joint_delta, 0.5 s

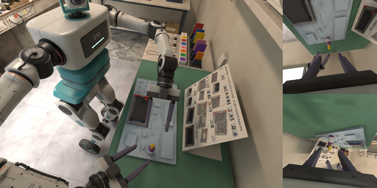R joints 72 82 -99 88 -7 49 -108, 498 -327 903, 47 81 -37, -87 50 0, 70. L joints 87 3 -87 71 -83 48 -16, 525 -214 974, 13 -70 -70, 98 18 1, 71. Torso joints 334. Base. Camera 530 -505 1505, -18 62 -77, 93 35 6

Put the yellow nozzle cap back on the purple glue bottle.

R503506503499496509506500 L504503503503504505500500 B500500500
